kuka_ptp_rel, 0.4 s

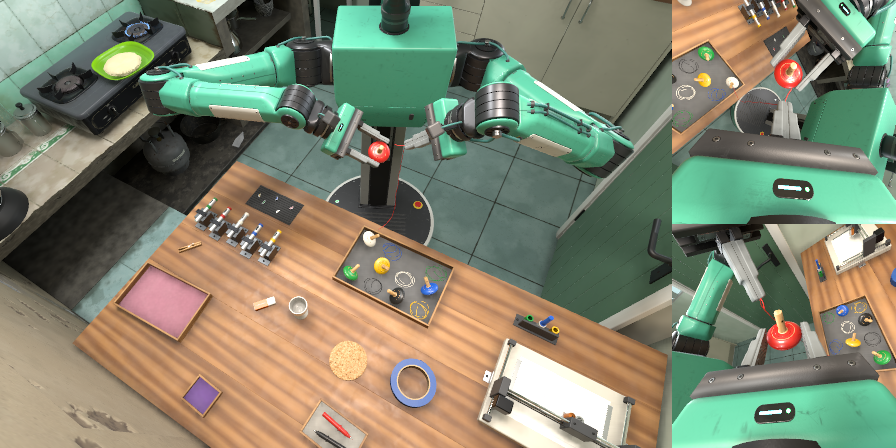R joints 109 54 -86 128 -62 37 -162, 444 -29 383, 13 86 -49, 85 -35 -39, 48. L joints 93 35 -58 106 129 -88 -164, 449 42 417, -29 -60 -74, -83 -22 51, 0. Torso joints 646. Base. Camera 1038 -45 1035, -52 -8 -85, -9 100 -5

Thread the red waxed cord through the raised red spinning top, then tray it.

R: GRIP(38.7)
L: GRIP(0.8)
